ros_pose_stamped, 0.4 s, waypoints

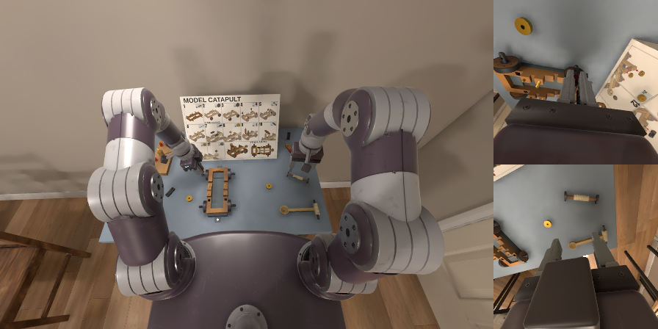R 403 -201 172, -1 0 -100, -11 -99 0, 60. L 453 204 73, 0 -21 -98, 100 4 0, 11. Base. Head 0 57. Camera 12 0 808, 54 0 -84, 0 -100 0
right_pose: {position: {x: 0.4025, y: -0.2007, z: 0.1721}, orientation: {x: -0.999, y: 0.054, z: 0.007, w: 0.002}}
right_gripper: {position: 0.0599}
left_pose: {position: {x: 0.4530, y: 0.2037, z: 0.0729}, orientation: {x: 0.689, y: 0.718, z: -0.073, w: 0.073}}
left_gripper: {position: 0.0107}
base: {forward: 0.0000, left: 0.0000, turn_left: 0.000}
head: {pan: 0.000, tilt: 1.001}

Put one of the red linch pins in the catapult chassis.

right_pose: {position: {x: 0.4027, y: -0.2008, z: 0.1719}, orientation: {x: -0.999, y: 0.054, z: 0.007, w: 0.001}}
left_pose: {position: {x: 0.4536, y: 0.2033, z: 0.0659}, orientation: {x: 0.688, y: 0.717, z: -0.073, w: 0.078}}
left_gripper: {position: 0.0000}
